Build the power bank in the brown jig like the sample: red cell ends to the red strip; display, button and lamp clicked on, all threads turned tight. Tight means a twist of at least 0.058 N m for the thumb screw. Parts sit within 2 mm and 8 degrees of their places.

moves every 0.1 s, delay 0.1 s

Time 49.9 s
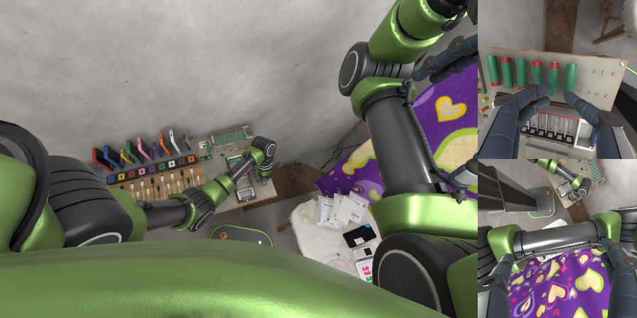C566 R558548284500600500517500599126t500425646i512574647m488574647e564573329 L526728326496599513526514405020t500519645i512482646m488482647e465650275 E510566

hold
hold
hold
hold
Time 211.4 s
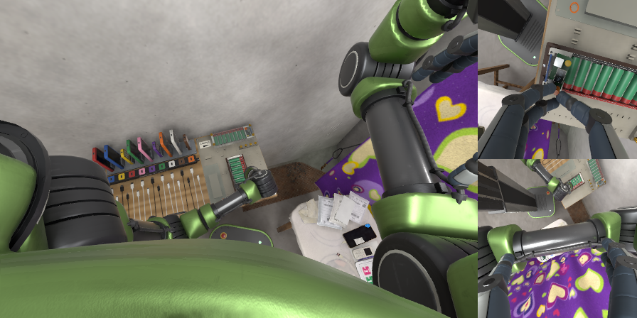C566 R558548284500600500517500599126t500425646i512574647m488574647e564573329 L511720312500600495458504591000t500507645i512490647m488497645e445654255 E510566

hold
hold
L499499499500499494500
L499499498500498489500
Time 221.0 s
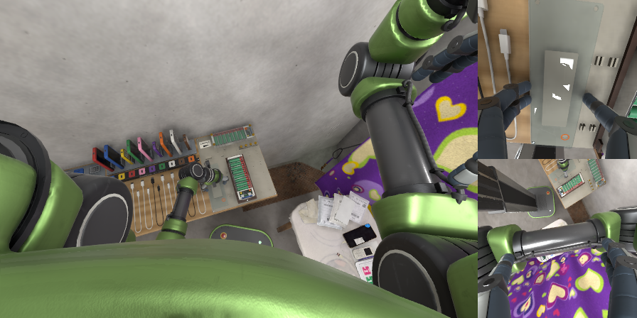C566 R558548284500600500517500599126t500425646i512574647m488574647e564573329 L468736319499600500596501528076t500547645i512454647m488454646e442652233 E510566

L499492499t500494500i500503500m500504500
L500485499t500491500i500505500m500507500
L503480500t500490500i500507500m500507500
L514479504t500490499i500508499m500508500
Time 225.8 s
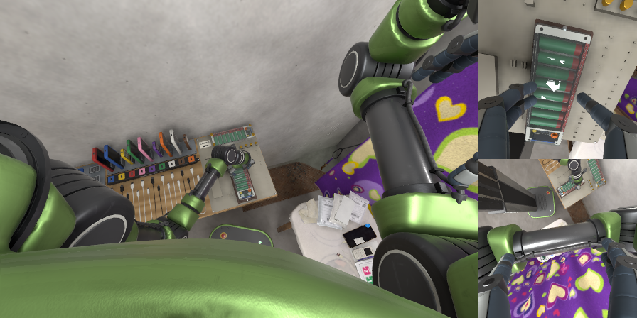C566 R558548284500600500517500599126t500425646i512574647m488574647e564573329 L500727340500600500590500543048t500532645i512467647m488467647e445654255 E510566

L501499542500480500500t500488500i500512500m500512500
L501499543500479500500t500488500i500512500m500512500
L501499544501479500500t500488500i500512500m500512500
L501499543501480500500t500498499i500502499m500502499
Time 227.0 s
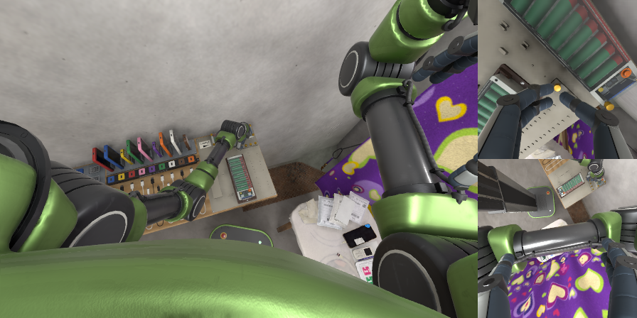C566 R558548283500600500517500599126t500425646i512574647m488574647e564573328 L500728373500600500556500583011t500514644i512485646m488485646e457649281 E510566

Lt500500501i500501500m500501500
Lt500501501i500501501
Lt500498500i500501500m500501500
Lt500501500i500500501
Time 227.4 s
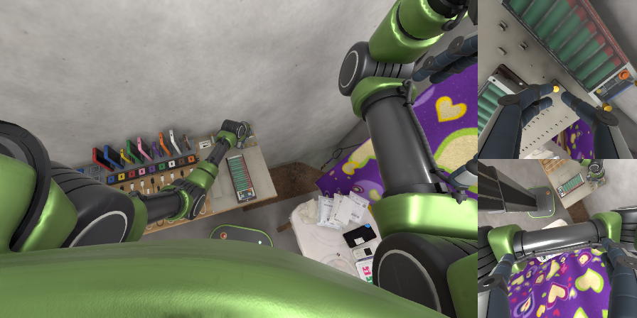C566 R558548283500600500517500599126t500425646i512574647m488574647e564573328 L500728373500600500556500583011t500514645i512486647m488486646e457649282 E510566

Lm500500501
L500501499
L500505499
L500509499i500500499
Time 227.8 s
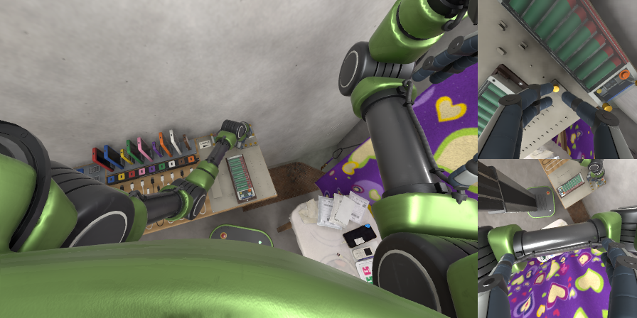C566 R558548283500600500517500599126t500425646i512574647m488574647e564573328 L500729373500600500556500583012t500515645i512486647m488486647e457649282 E510566

L500513499
L500514499
L500511499
L500507499
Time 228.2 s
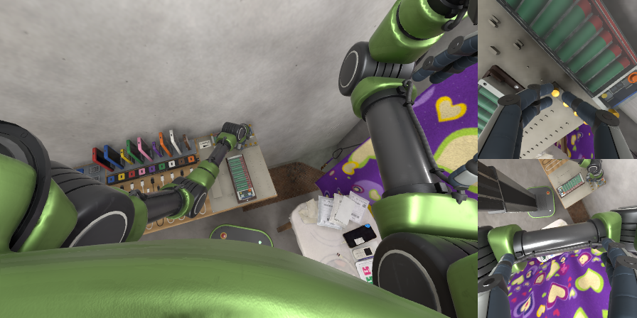C566 R558548283500600500517500599126t500425646i512574647m488574647e564573328 L501733373500600500556500583012t500515645i512486646m488486647e458649283 E510566

hold
L499501499
hold
hold
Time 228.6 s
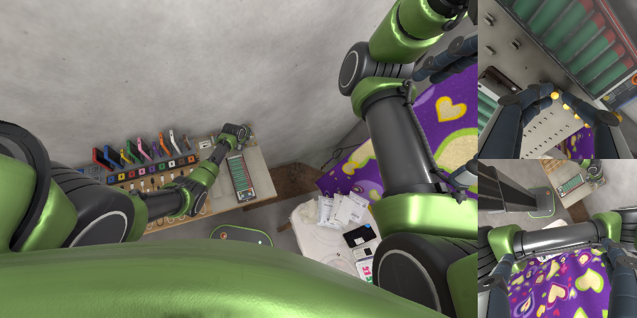C566 R558548283500600500517500599126t500425646i512574647m488574647e564573329 L501734373500600500556500583012t500515645i512486646m488486647e458648284 E510566

hold
Lt500497501i500503501m500505500
Lt500496500i500504500m500506499
Lt500495500i500505500m500506499
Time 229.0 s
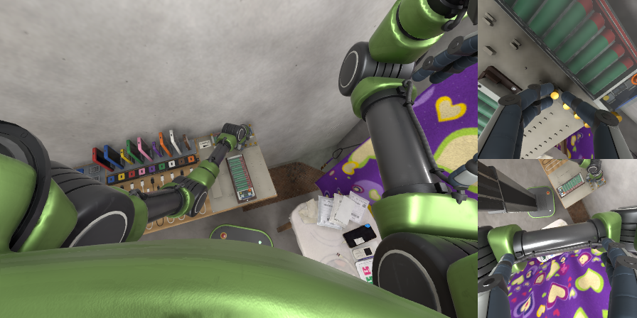C566 R558548283500600500517500599126t500425646i512574647m488574647e564573329 L501734373500600500556500583008t500514646i512487647m488489647e458648284 E510566

Lt500494500i500506500m500506500
Li500505500
Lt500498499i500501499m500501500
Lt500495497i500504498m500502498
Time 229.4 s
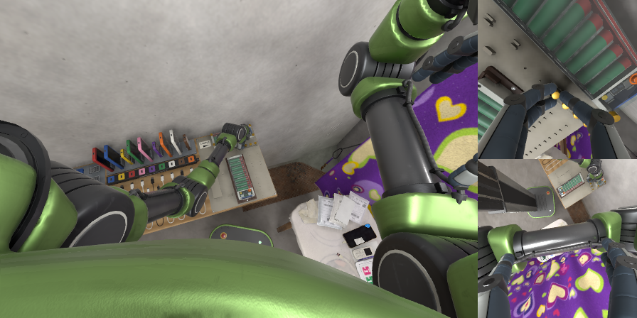C566 R558548283500600500517500599126t500425646i512574647m488574647e564573329 L501734373500600500556499583003t500512647i512490647m488493647e458648284 E510566

Lt500491496i500506497m500504497
Lt500491496i500507497m500505497
Li500507497m500505498
hold
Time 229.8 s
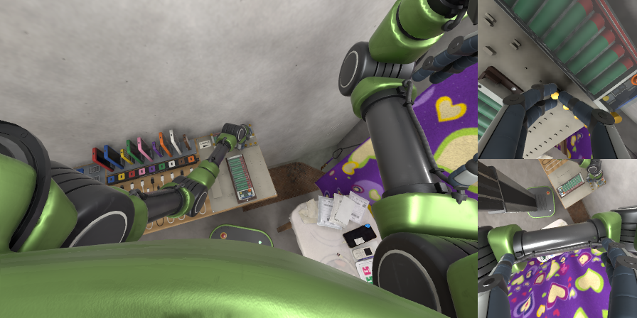C566 R558548283500600500517500599126t500425646i512574647m488574647e564573329 L501734373500600500556500583000t500510645i512491646m488494646e458648284 E510566

L500497499
L500492499
L500485499
L499480497
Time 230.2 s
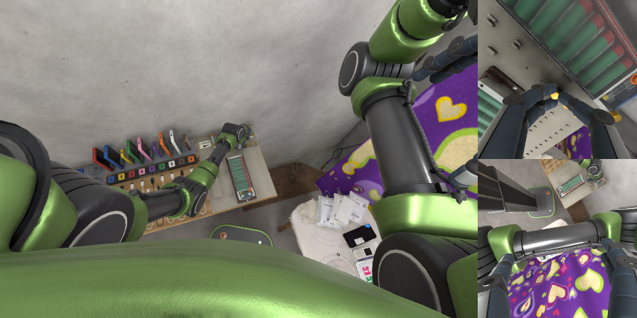C566 R558548283500600500517500599126t500425646i512574647m488574647e564573328 L501732373500600500556500583000t500509645i512491646m488494646e457649283 E510566

L499479489500502500500
L499481477500503500500
L500486458500506500500
L499491442500508500500
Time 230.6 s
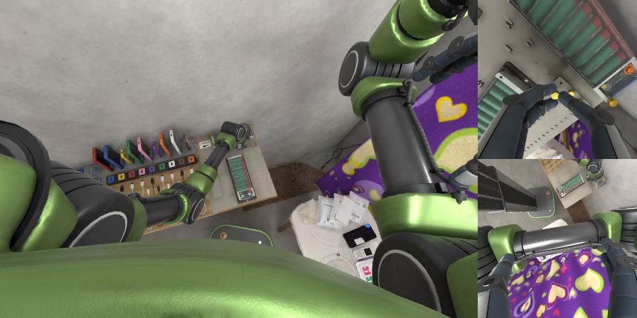C566 R558548283500600500517500599126t500425646i512574647m488574647e564573328 L500726366500600500558500581000t500509645i512491646m488494646e454651275 E510566

L499494430500511500500
L499495425500511500500
L499496423499511500500
L499496423499511500500
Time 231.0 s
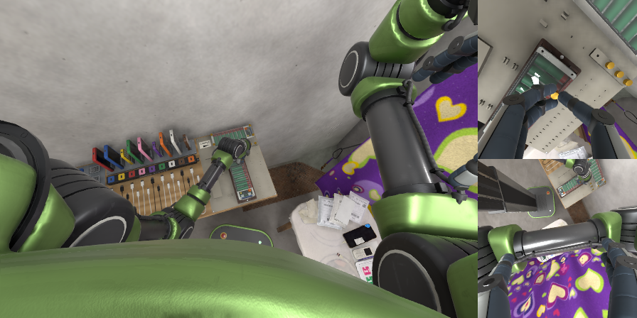C566 R558548284500600500517500599126t500425646i512574647m488574647e564573329 L500724339500600500569500572000t500509645i512490646m488494646e445654256 E510566

L499497423499512500500i500508497
L499496424500512500500
L498497426500511500500
L498498431499510500500
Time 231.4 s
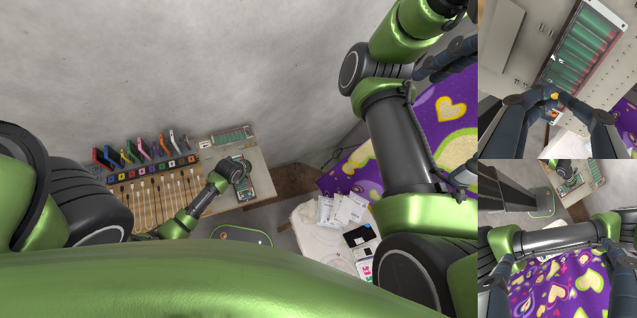C566 R558548284500600500517500599126t500425646i512574647m488574647e564573329 L500723317499600501577500563000t500509645i512490647m488494646e432652240 E510566

L499501447499507500500
L500503465499505500500
L500503482
hold
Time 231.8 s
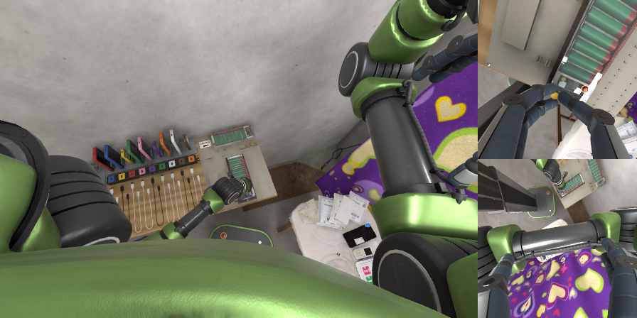C566 R558548284500600500517500599126t500425646i512574647m488574647e564573329 L500724303499600500582501558000t500509645i512490647m488494646e424650236 E510566

hold
Lt500495498m500502499
Lt500496499i500507498
hold
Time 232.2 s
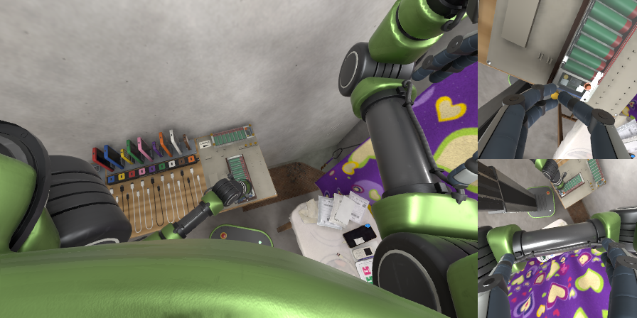C566 R558548284500600500517500599126t500425646i512574647m488574647e564573329 L500724302499600500582501558000t500510645i512490647m488494646e423650235 E510566

Li500507497
Lm500501500
L500501499
L501503498
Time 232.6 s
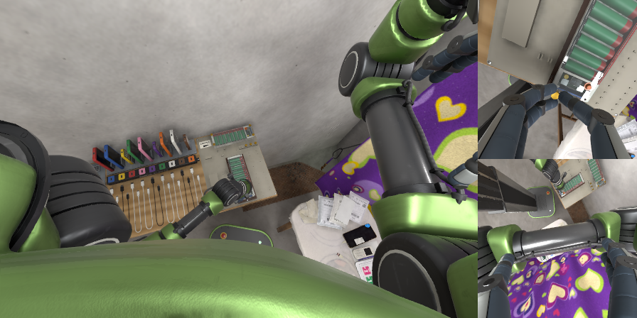C566 R558548284500600500517500599126t500425646i512574647m488574647e564573329 L500724302499600500582501558001t500510645i512491647m488494646e424650235 E510566

L501505498
L500506498
L500505498
L500504498
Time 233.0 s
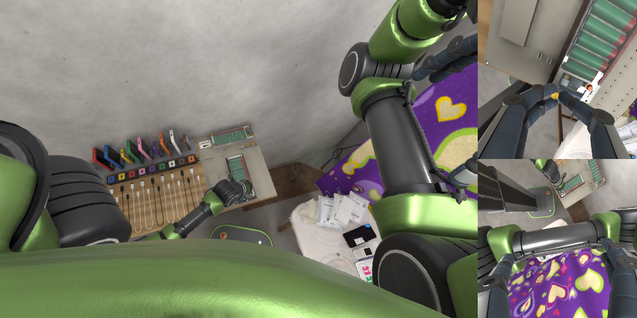C566 R558548284500600500517500599126t500425646i512574647m488574647e564573329 L500726302499600500582501558001t500510645i512491647m488494646e424650236 E510566

L500503499
L500503499
L500503499
L500503499
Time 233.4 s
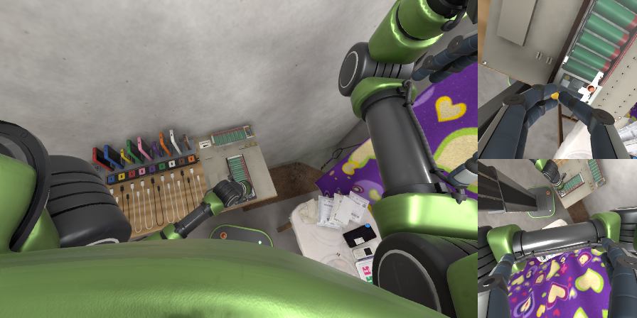C566 R558548284500600500517500599126t500425646i512574647m488574647e564573329 L500727302499600500582501558000t500510645i512491646m488494646e424650236 E510566

L499504499
L500500499t500494498m500502499
Lt500493497i500507497m500503499
Li500506498
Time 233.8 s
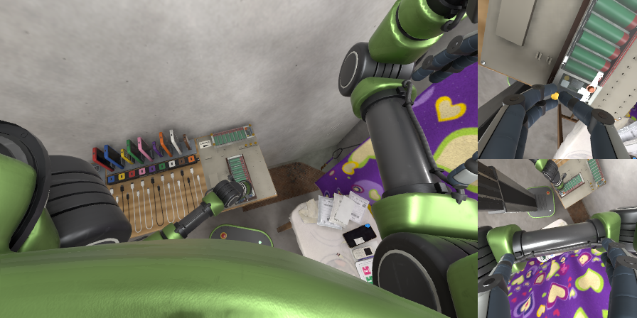C566 R558548284500600500517500599126t500425646i512574647m488574647e564573329 L500727302499600500582501558000t500510645i512491646m488495646e424650236 E510566

hold
Lm500504498
hold
Lt500494498m500503499
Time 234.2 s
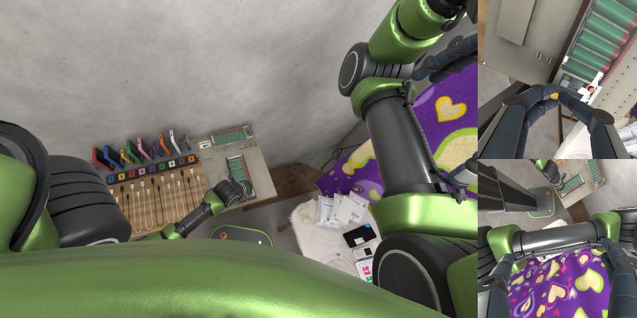C566 R558548284500600500517500599126t500425646i512574647m488574647e564573329 L500727302499600500582501558000t500509645i512490647m488495646e424650236 E510566

L499498499t500495498i500506498m500502499
L499495499
L499493500
L499491500
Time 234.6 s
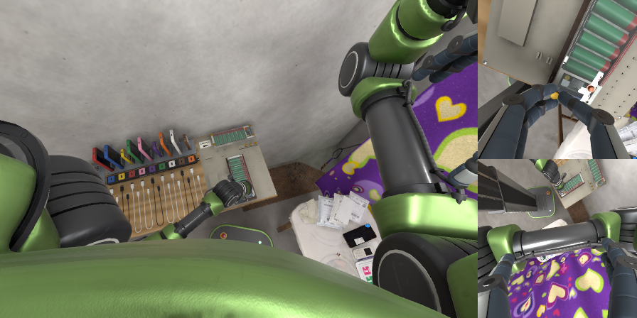C566 R558548284500600500517500599126t500425646i512574647m488574647e564573329 L500725302499600500582501558000t500509645i512490647m488494646e424650236 E510566

L499492500
hold
hold
L500499499
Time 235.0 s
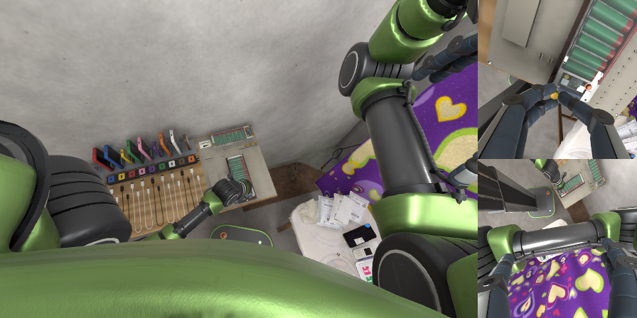C566 R558548284500600500517500599126t500425646i512574647m488574647e564573329 L500724302499600500582501558000t500509645i512490647m488494646e423650235 E510566

hold
hold
hold
hold
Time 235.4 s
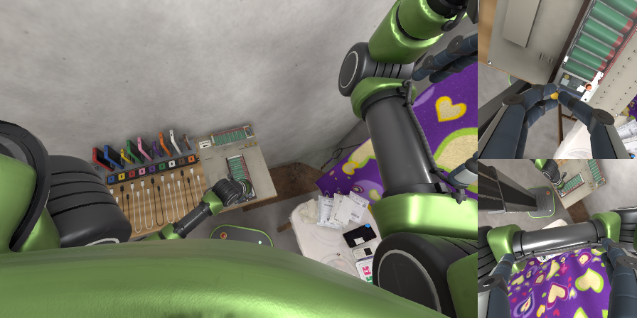C566 R558548284500600500517500599126t500425646i512574647m488574647e564573329 L500724302499600500582501558000t500509645i512490647m488494646e423650235 E510566

L500501499
L501503499
L501504499
L501505499
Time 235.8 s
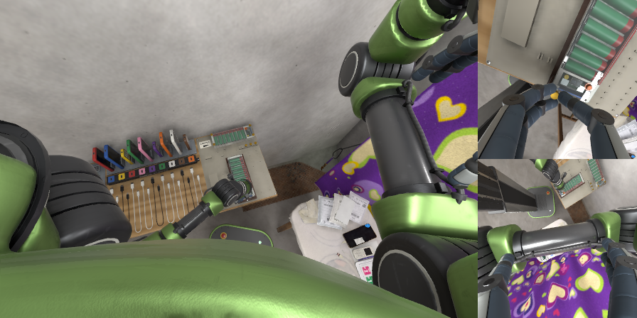C566 R558548284500600500517500599126t500425646i512574647m488574647e564573329 L500725302499600500582501558000t500509645i512490647m488494646e424650235 E510566

L500505499
L500504499t500496498i500507497
L500503499
L500503499
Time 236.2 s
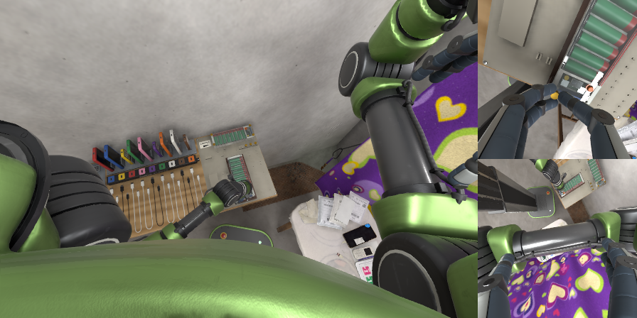C566 R558548284500600500517500599126t500425646i512574647m488574647e564573329 L500726302499600500582501558000t500510645i512490647m488494646e424650236 E510566

L500503499
L500503499
L500503499
L500503499
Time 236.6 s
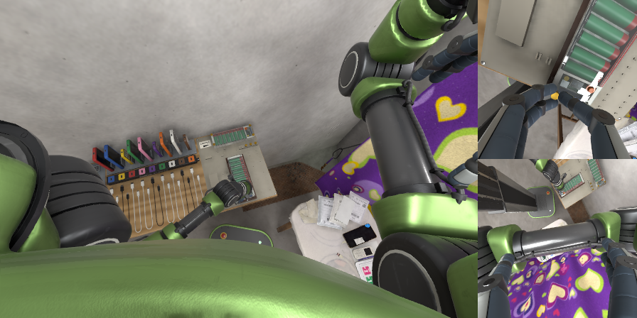C566 R558548284500600500517500599126t500425646i512574647m488574647e564573329 L500727302500600500582501558000t500510645i512491646m488495645e424650236 E510566

L500499499t500494498i500507497
Li500508497
hold
hold
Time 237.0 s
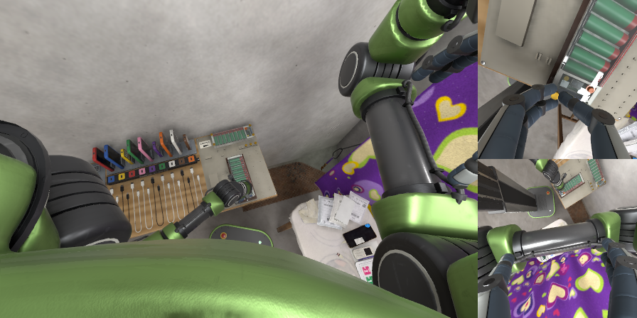C566 R558548284500600500517500599126t500425646i512574647m488574647e564573329 L500727302499600500582501558000t500510645i512491646m488495645e424650236 E510566

hold
hold
L499497498t500495498i500507497
L499494498t500496499m500501500
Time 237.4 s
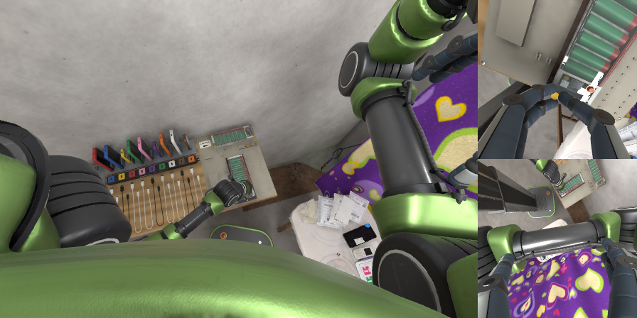C566 R558548284500600500517500599126t500425646i512574647m488574647e564573329 L500727302499600500582501558000t500510645i512491646m488495645e424650236 E510566

L498492498
L498491499
hold
hold
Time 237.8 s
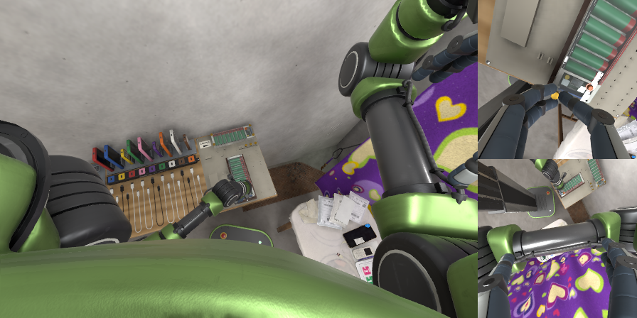C566 R558548284500600500517500599126t500425646i512574647m488574647e564573329 L500724302500600500582501558000t500510645i512491646m488494646e423650235 E510566

L500499499
hold
hold
hold
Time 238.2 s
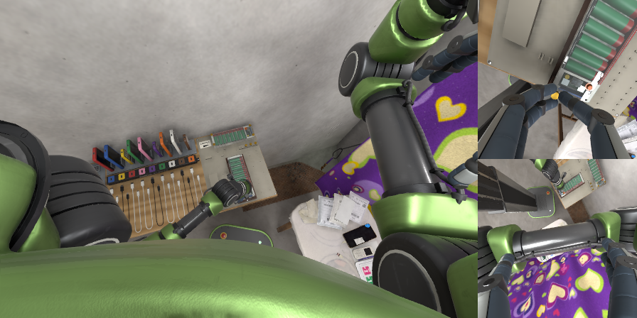C566 R558548284500600500517500599126t500425646i512574647m488574647e564573329 L500724302499600500582501558000t500510645i512491646m488494646e423650235 E510566

hold
L501500499
L501502499
L501504499
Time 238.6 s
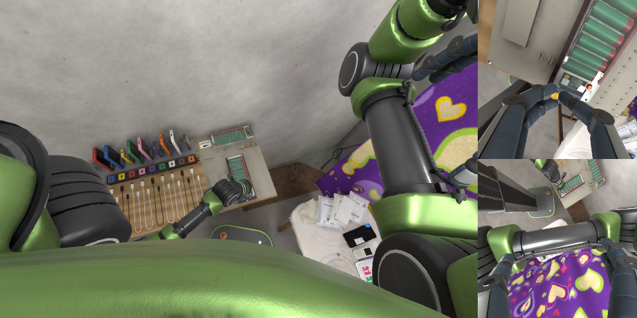C566 R558548284500600500517500599126t500425646i512574647m488574647e564573329 L500724302499600500582501558000t500510645i512491646m488494646e423650235 E510566

L501505499
L500505499
L500504499
L500503499
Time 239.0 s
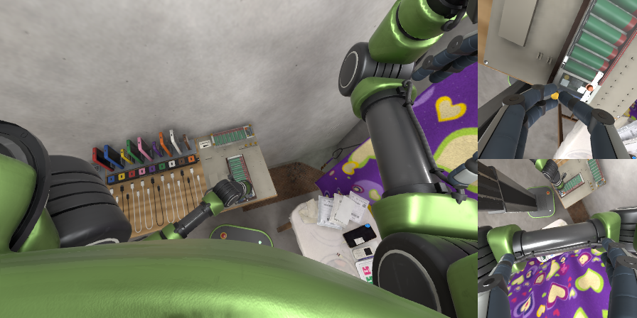C566 R558548284500600500517500599126t500425646i512574647m488574647e564573329 L500726302499600500582501558000t500510645i512491646m488494646e424650236 E510566

L500503499
L500503499
L500503499
L500503499
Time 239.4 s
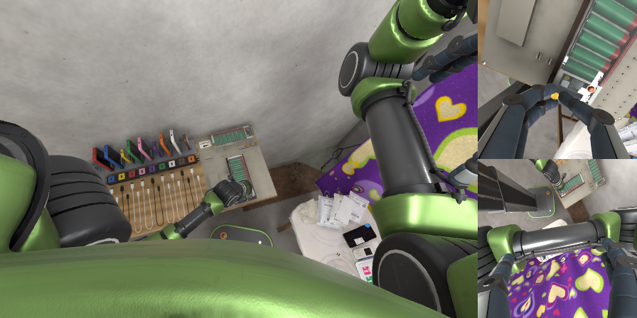C566 R558548284500600500517500599126t500425646i512574647m488574647e564573329 L500727302499600500582501558000t500510645i512491646m488495646e424650236 E510566

Lt500493497i500505498m500503498
L500499499i500506498
Lm500503499
hold
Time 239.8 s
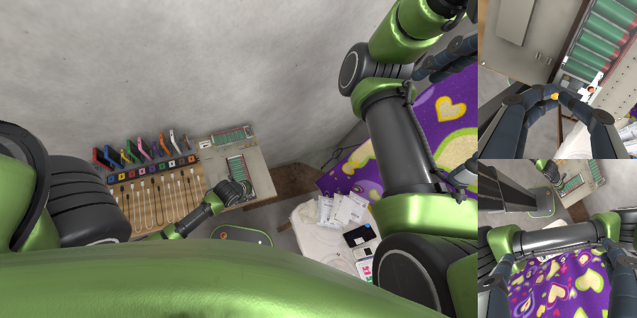C566 R558548284500600500517500599126t500425646i512574647m488574647e564573329 L500727302499600500582501558000t500509645i512490646m488495645e424650236 E510566

hold
hold
hold
L499497498
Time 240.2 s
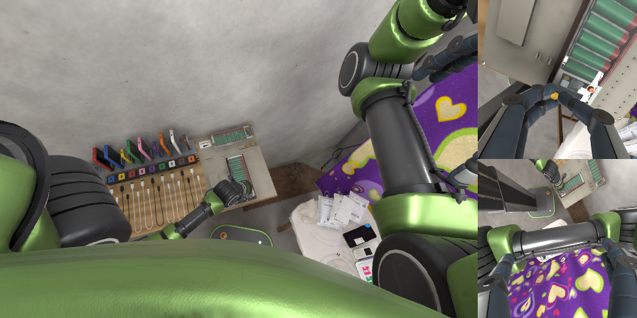C566 R558548284500600500517500599126t500425646i512574647m488574647e564573329 L500727302499600500582501558000t500509645i512490646m488495646e424650236 E510566

L498494498
L497492498
L498492499
L499494499
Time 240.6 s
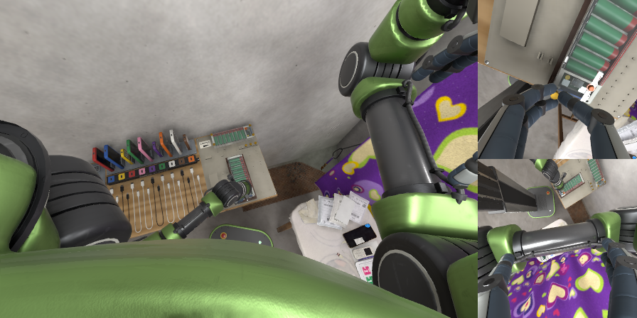C566 R558548284500600500517500599126t500425646i512574647m488574647e564573329 L500725302500600500582501558000t500509645i512490646m488495646e423649235 E510566

hold
hold
hold
hold
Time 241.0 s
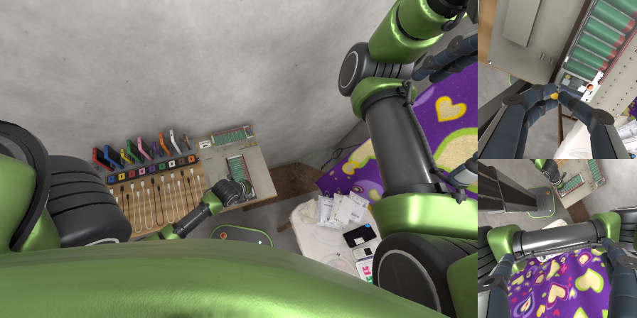C566 R558548284500600500517500599126t500425646i512574647m488574647e564573329 L500724302499600500582501558000t500509645i512490646m488495646e423649235 E510566

hold
hold
hold
hold
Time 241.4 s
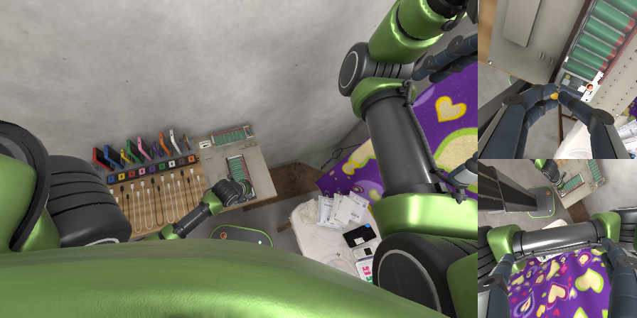C566 R558548284500600500517500599126t500425646i512574647m488574647e564573329 L500724302499600500582501558000t500509645i512490647m488495646e423649235 E510566

hold
hold
hold
hold
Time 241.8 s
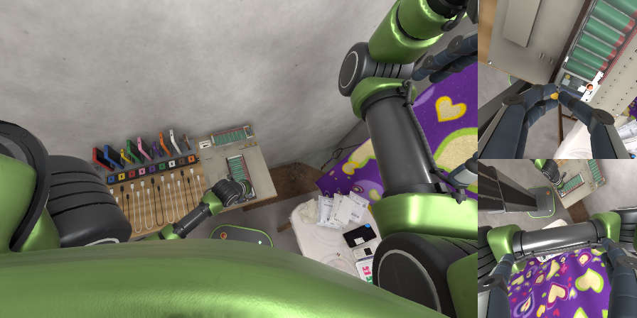C566 R558548284500600500517500599126t500425646i512574647m488574647e564573329 L500724302499600500582501558000t500509645i512490646m488495646e423649235 E510566

Lt500495498i500508497
hold
hold
hold
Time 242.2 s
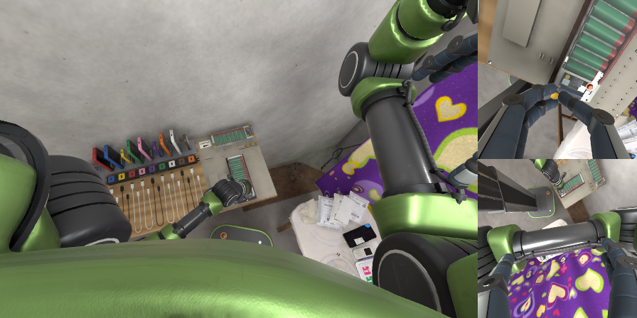C566 R558548284500600500517500599126t500425646i512574647m488574647e564573329 L500724302499600500582501558000t500509645i512491646m488495646e423649235 E510566

hold
hold
hold
hold
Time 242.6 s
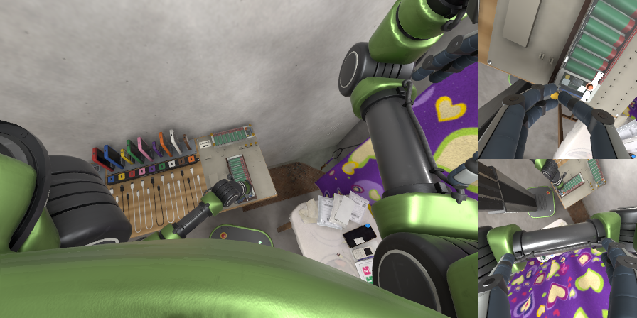C566 R558548284500600500517500599126t500425646i512574647m488574647e564573329 L500724302499600500582501558000t500509645i512491646m488495646e423649235 E510566

hold
hold
hold
hold
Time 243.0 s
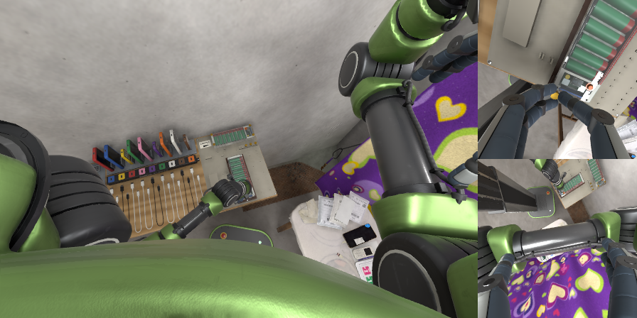C566 R558548284500600500517500599126t500425646i512574647m488574647e564573329 L500724302499600500582501558000t500509645i512491646m488495646e423649235 E510566

hold
hold
hold
hold
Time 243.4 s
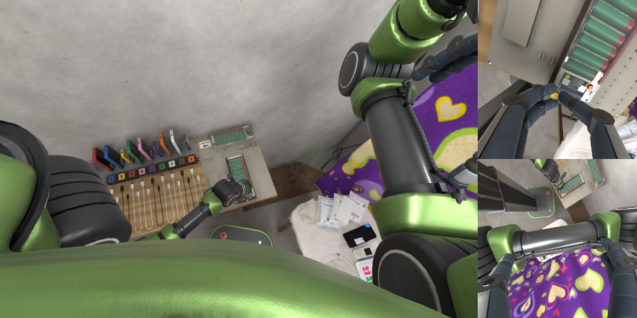C566 R558548284500600500517500599126t500425646i512574647m488574647e564573329 L500724302499600500582501558000t500509645i512491646m488495646e423649235 E510566

hold
hold
hold
hold
